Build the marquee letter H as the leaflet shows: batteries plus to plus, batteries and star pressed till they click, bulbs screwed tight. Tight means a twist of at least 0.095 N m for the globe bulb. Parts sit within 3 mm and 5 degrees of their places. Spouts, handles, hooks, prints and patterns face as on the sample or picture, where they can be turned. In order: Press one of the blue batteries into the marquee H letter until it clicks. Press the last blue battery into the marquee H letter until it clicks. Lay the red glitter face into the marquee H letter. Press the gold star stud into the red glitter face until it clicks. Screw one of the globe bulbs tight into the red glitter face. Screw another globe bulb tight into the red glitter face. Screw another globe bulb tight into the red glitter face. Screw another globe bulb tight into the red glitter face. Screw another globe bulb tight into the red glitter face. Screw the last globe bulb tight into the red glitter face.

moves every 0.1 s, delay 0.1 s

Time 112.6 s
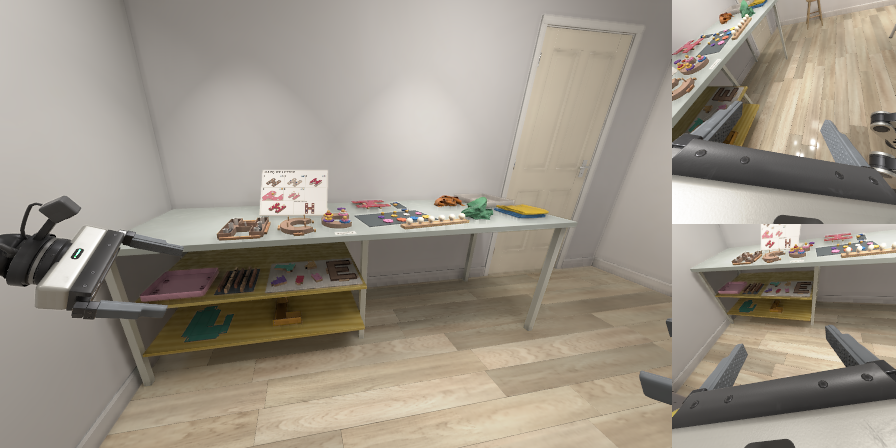C518 R584552295457539581587492549110e600601238 L430553334576547546526542413110e383576255 E499518

hold
R500497500 L500497500
R500490500e501490500 L500490500e500491500
R500482500e500482500 L500482500e500482500
R500477500e500477500 L500477500e500477500
R500477500e501477500 L500477500e500477500
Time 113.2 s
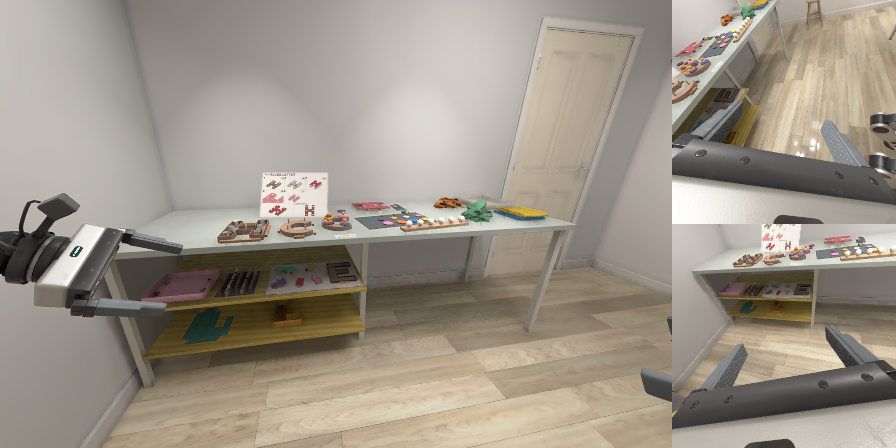C518 R584551295457539581587492549110e601600238 L430552334576547546526542413110e382575256 E499518

R500480500e499479500 L500480500e500479499
R500487500e496486499 L500487500e500485498
R500495500
hold
hold
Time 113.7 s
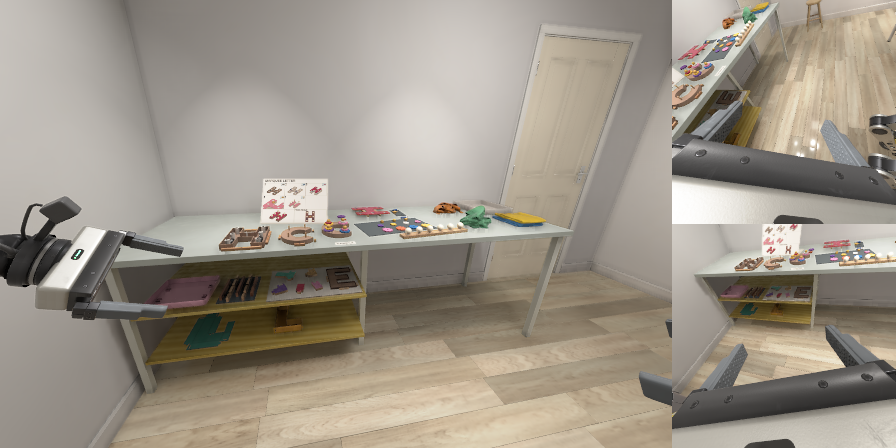C518 R584552295457539581587492549110e600601238 L430553334576547546526542413110e383576255 E499518

hold
hold
B502500499
B509500494
B520500486
B532499477
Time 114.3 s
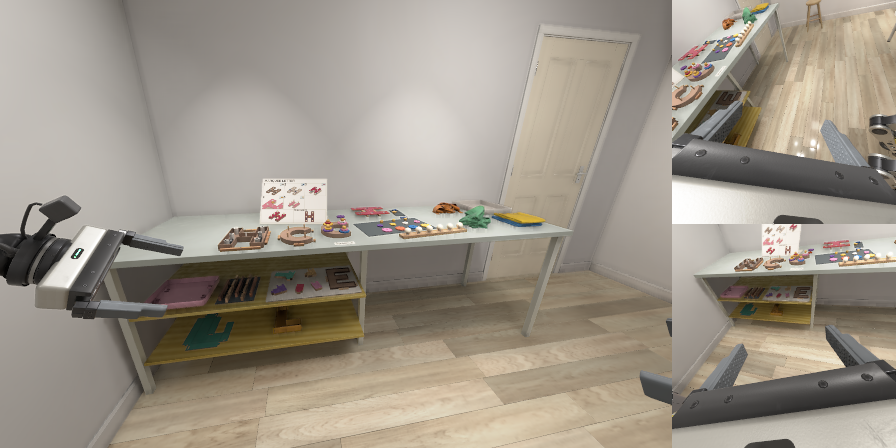C518 R584551295457539582587492549110e601601239 L430552334576547546526542413110e383576258 E499518

B543499470
L501500501 B553498464
B560498459
R501501500 L501501501 B564497455
B566497454
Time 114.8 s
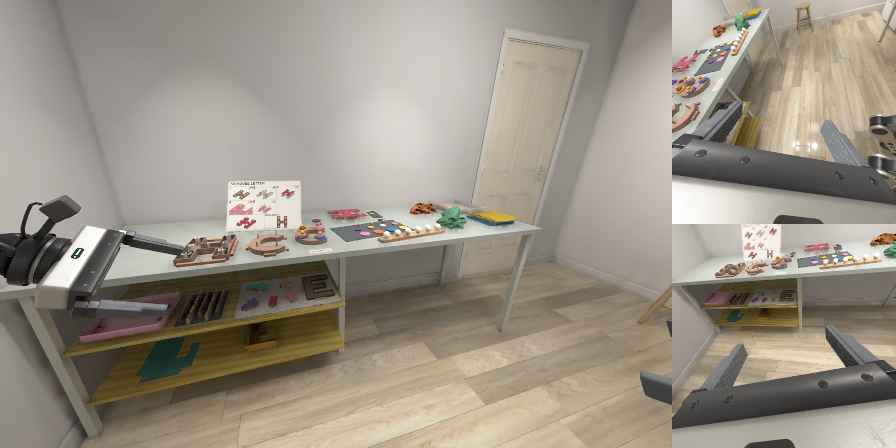C518 R584551295458539582587492549110e601601240 L430553334576547546526542413110e383575261 E499518

L501500500 B566497454
B563498455
B559498458
B552498463
B544498469
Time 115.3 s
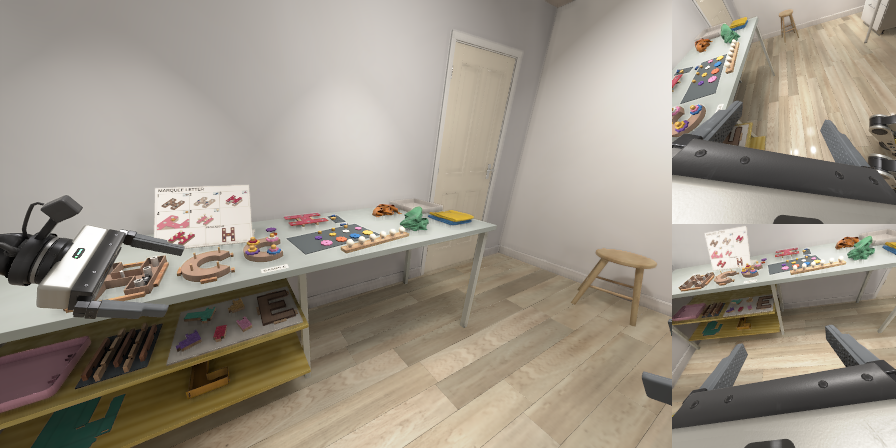C518 R584552295457539581587492549110e601601239 L431553334576547546526542413110e383575260 E499518

B534499476
R500499500 L499499499 B522500485
R499499500 B510500493
L499499498 B506500499
B512500501
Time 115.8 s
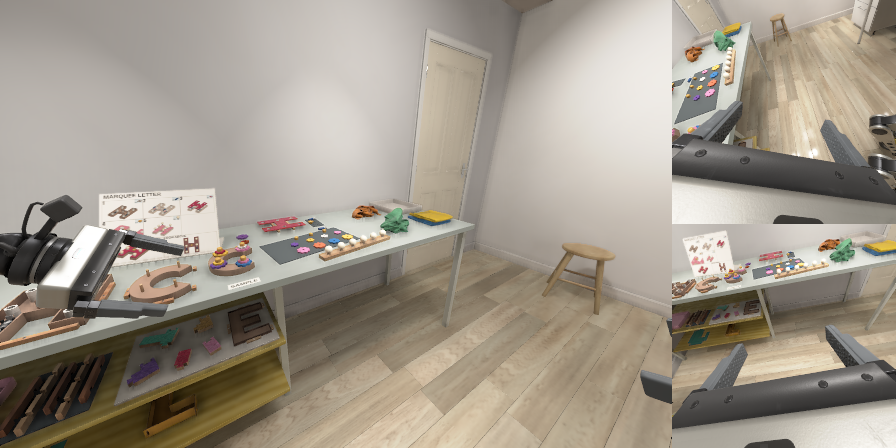C518 R584551295457540581587492549110e600600238 L430553334576547546526542413110e383575255 E499518

B524500501
B536500500
B547500500
B555500500
B561500501
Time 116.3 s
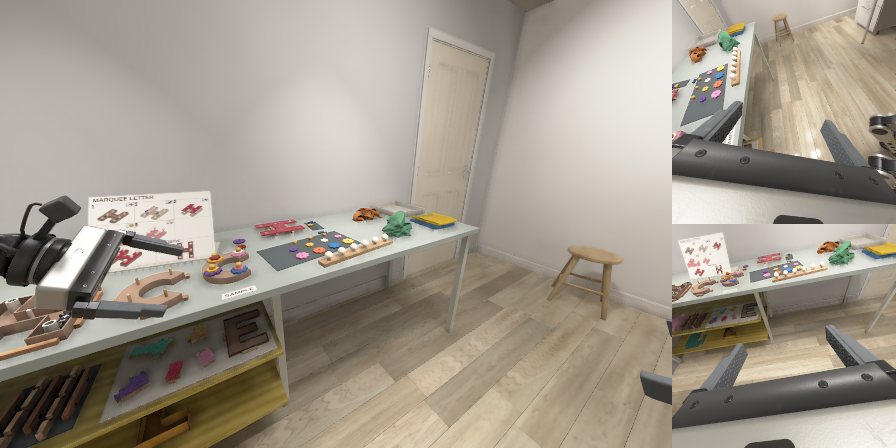C518 R584551295457539582587492549110e600601238 L430553334575547546526542413110e382576256 E499518

B565500501
B567500501
B567500501
B566500501
B563500500
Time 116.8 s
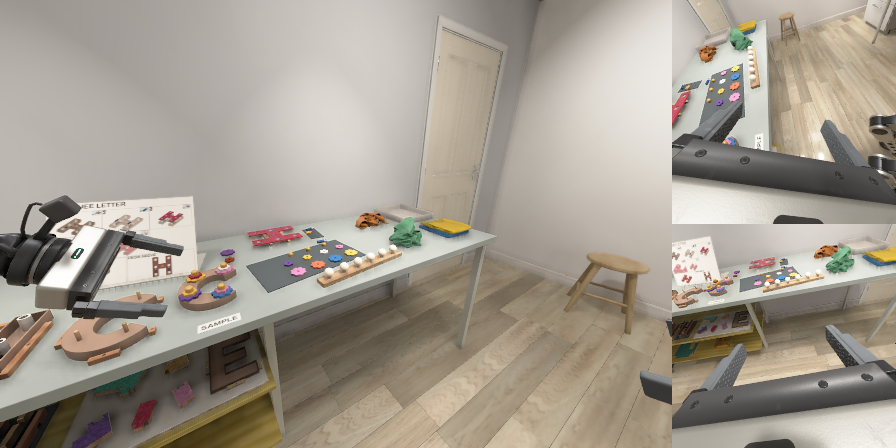C518 R584551295457539581587492549110e600600242 L430553334576547546526542413110e382575259 E499518

B557500500
B550500501
B541500501
B532500500
B521500500
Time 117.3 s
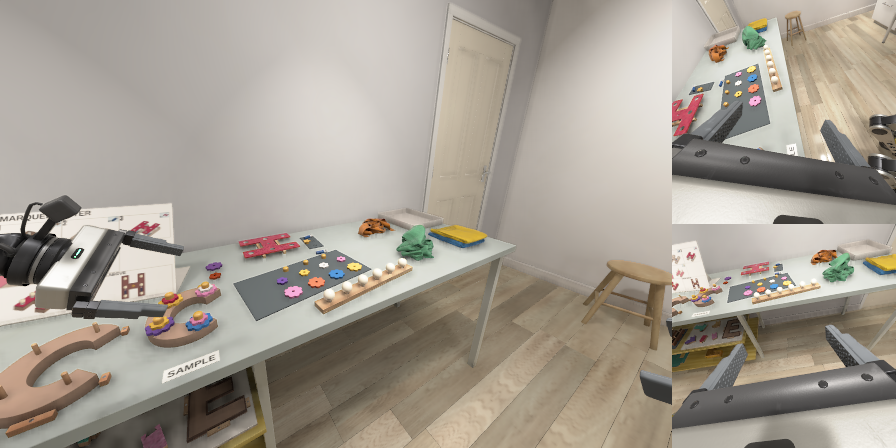C518 R584551295457540581587492549110e600600239 L430553334576547546526542413110e382575257 E499518

B510500501
B506500508
B512500523
L499500500 B524501541
R499501503 L498501501 B533502555
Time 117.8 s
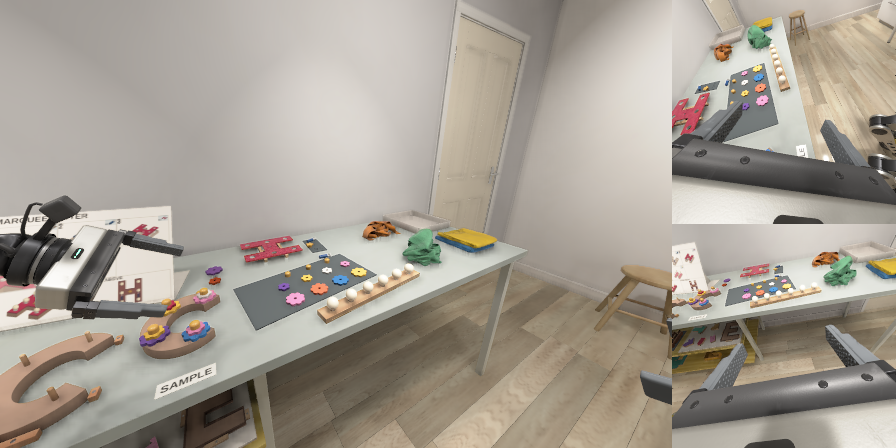C518 R584551295457539582587492549110e600601239 L430552334576547546526543413110e382576256 E499518

B538502562
B538502563
B534502558
B527501546
B517501529
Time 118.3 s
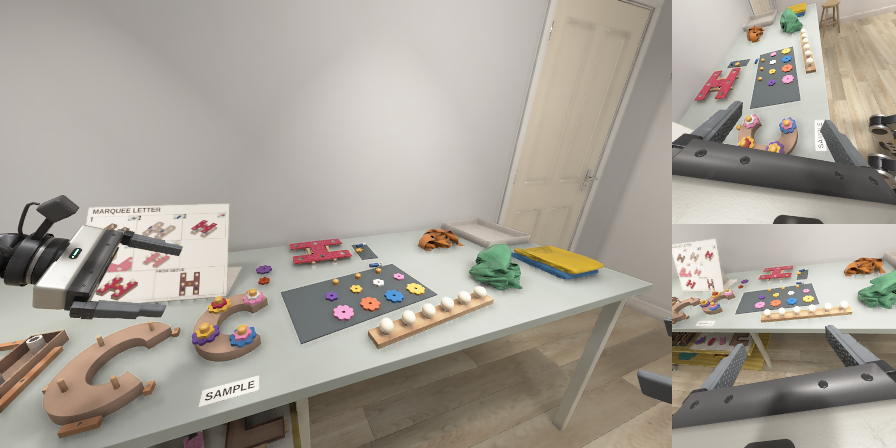C518 R584552296457539581587492549110e600600238 L430553333576547546526542413110e382575255 E499518

hold
R501499498 L501500500
hold
L501500500
hold
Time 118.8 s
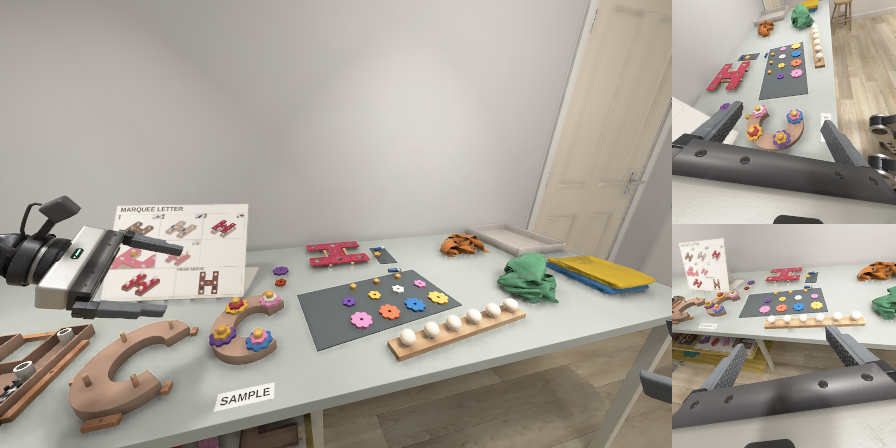C518 R584551295457539581587492549110e600600238 L430553334576547546526542413110e382575255 E499518

hold
hold
R501499511497504500500e511492493
R502498523493509500500e523481489
R502499532491513500500e529472494
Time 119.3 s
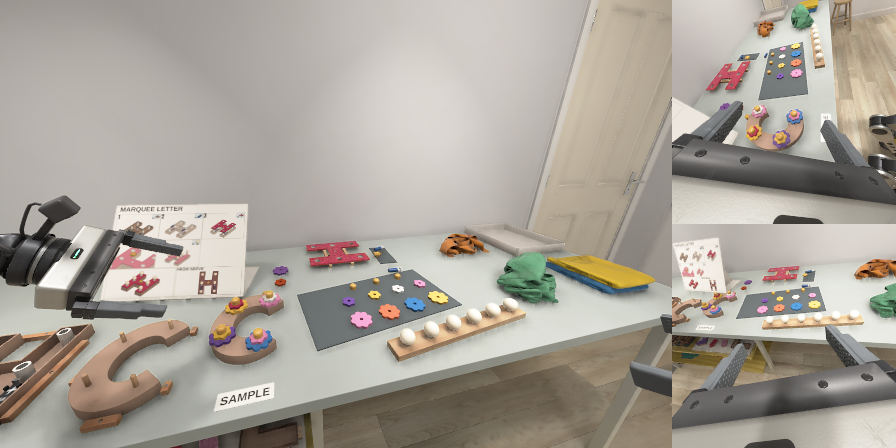C518 R584551300462543582590495544110e605597236 L430553333576547546526542413110e382575255 E499518

R502500536490515500500
R502501538490516500500
R503502538491516499500
R503504536492516499500
R503504531493514500500
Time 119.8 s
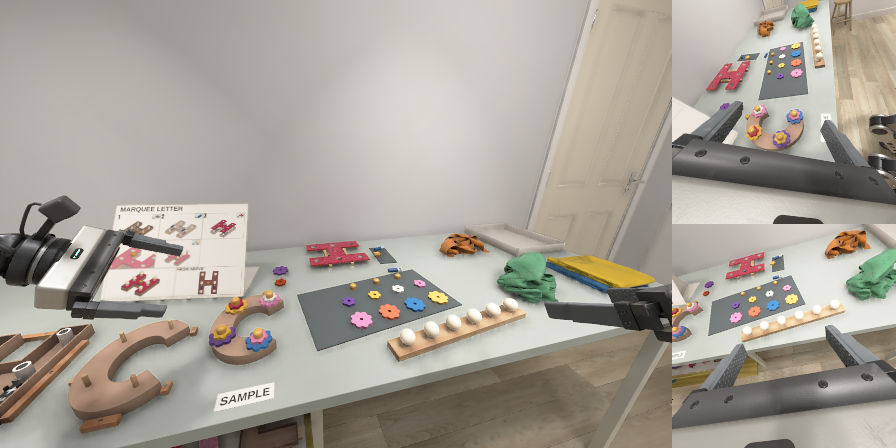C518 R585552318483557580598499521110e618581238 L430553333575547546526542413110e382575255 E499518

R503503520496510500500
R502502510498505500500
hold
hold
hold
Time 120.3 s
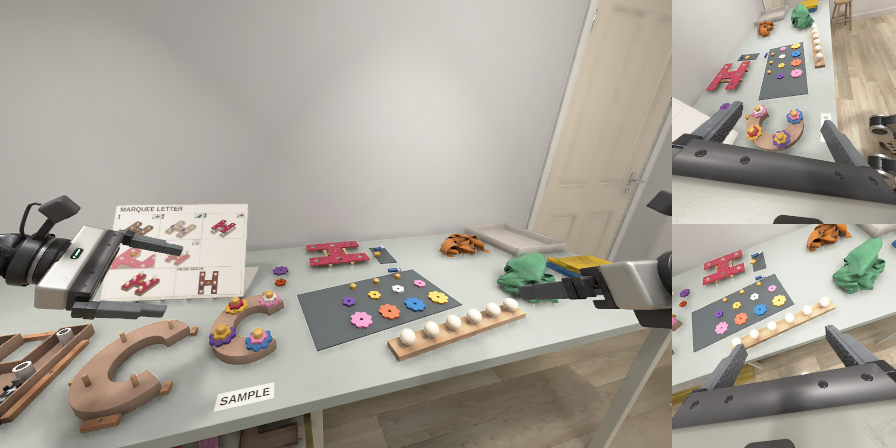C518 R586553325493562578600500509110e624568240 L430553333576547546526542413110e382575255 E499518

B502500504
B508500518
R499500501 B517501536
L499501501 B525501552
R499500502 L498501500 B530501561
B530501562
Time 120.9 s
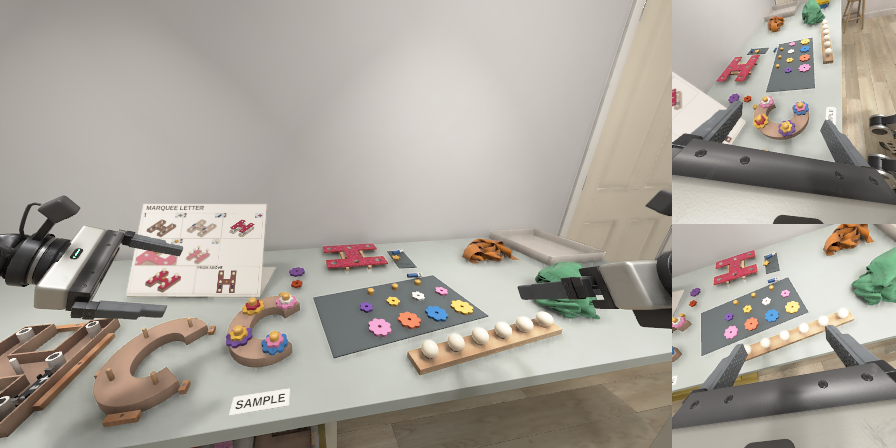C518 R586553325493562578600500509110e623567245 L430553333576547546526542413110e381575254 E499518

B527502556
B521501543
B512501525
L502499500
R501499498 L502499500 B500500501
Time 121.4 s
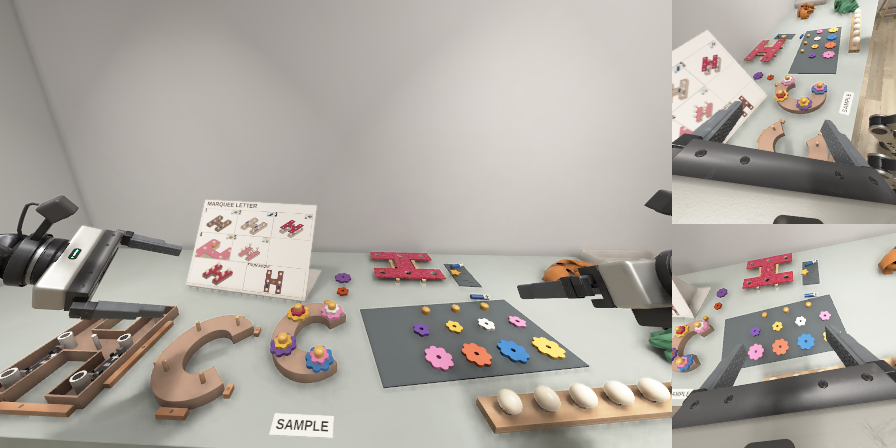C518 R586553325493562578600500509110e624567240 L430553333576547546526542413110e382575255 E499518

B500500502
B502500504
B503500506
B504500507
B505500509
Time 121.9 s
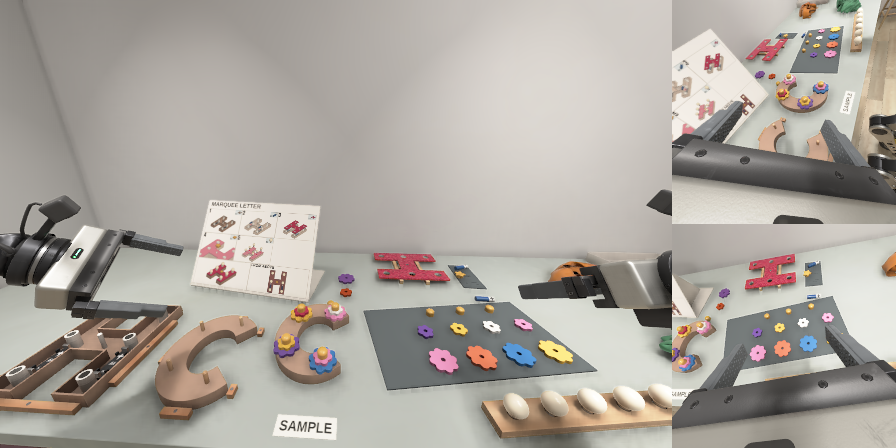C518 R586553325493562578600500509110e624568241 L430553334576547546526542413110e382575255 E499518

B505500510
B506500512
B506500513
B507500514
B507500514
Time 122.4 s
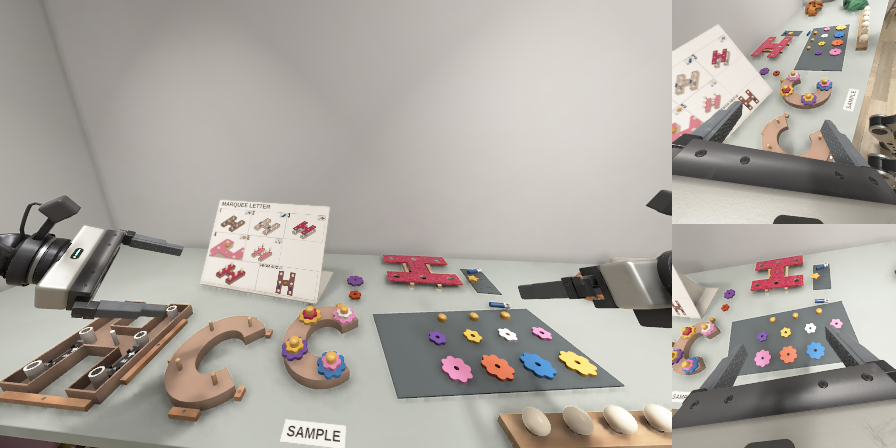C518 R586553325493562578600500509110e624568241 L430553333576547546526542413110e382575255 E499518

B507500515
B508500516
B508500517
B508500518
B508500518
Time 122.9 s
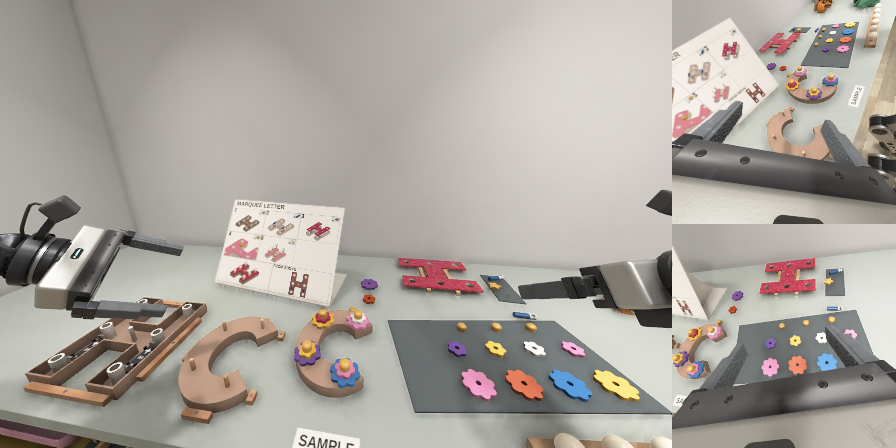C518 R586553325493562578600500509110e624567242 L430553333576547546526542413110e382575255 E499518

B509500518
B509500518
B509500518
B508500518
B508500517
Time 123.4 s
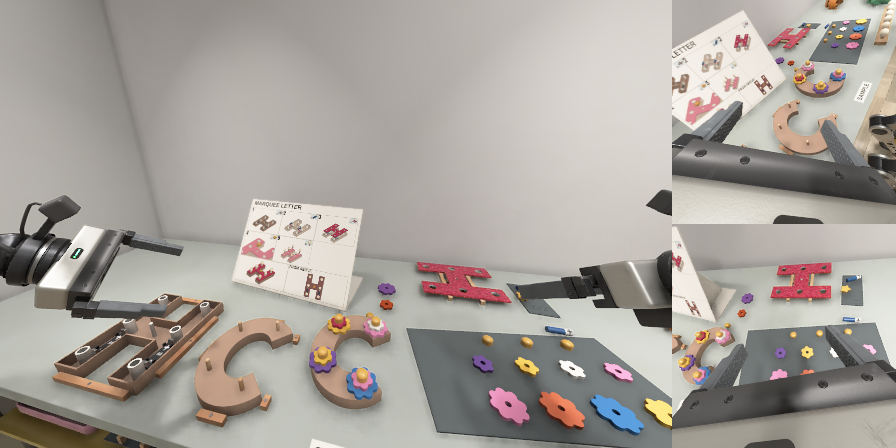C518 R586553325493562578600500509110e624567242 L430553333576547546526542413110e382575255 E499518

B508501517
B508501516
B508500515
B507500514
B507500514
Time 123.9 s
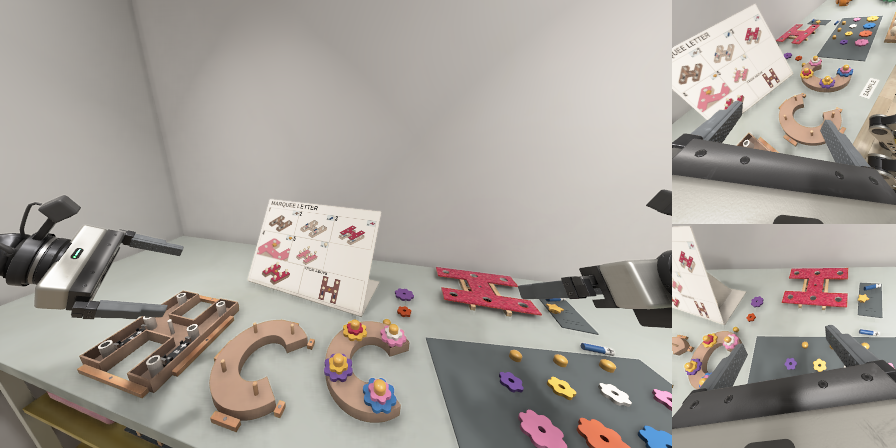C518 R586553325493562578600500509110e624567242 L430553334576547546526542413110e382575255 E499518

B506500513
B505500512
B505500510
B504500509
B504500507
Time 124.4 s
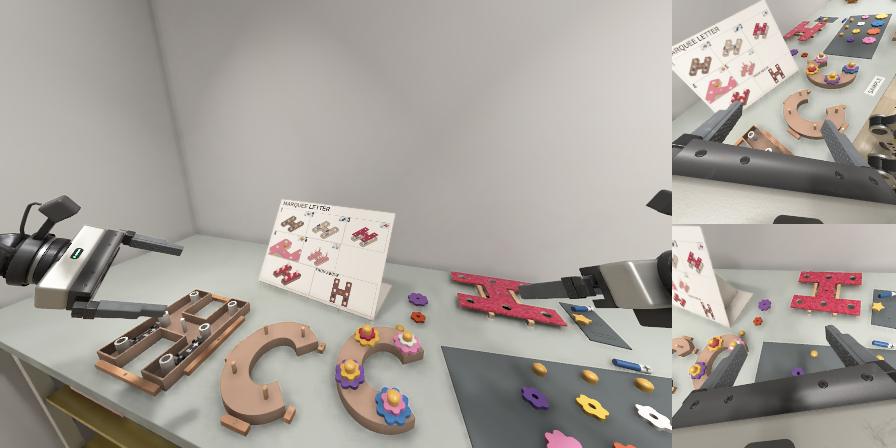C518 R586553325493562578600500509110e624567241 L430553334576547546526542413110e382575255 E499518

B503500506
B502500504
B501500503
hold
hold
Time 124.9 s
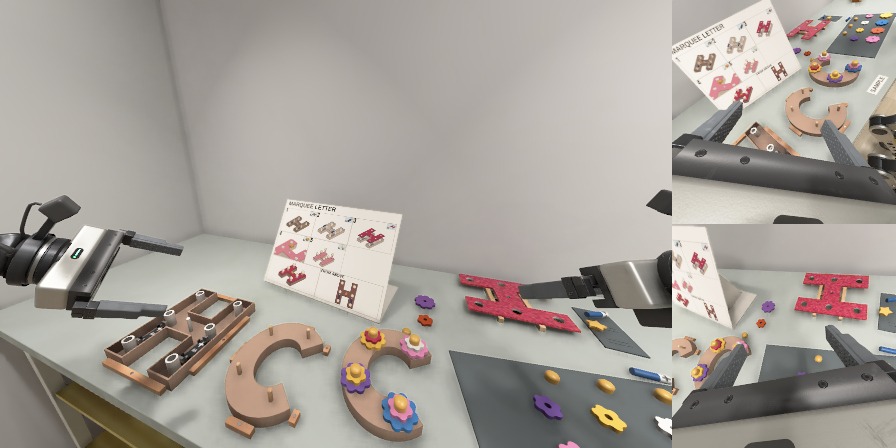C518 R586553325493562578600500509110e624567241 L430553334576547546526542413110e382575255 E499518

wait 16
E495501
E476504
E446510
E412517
E383522
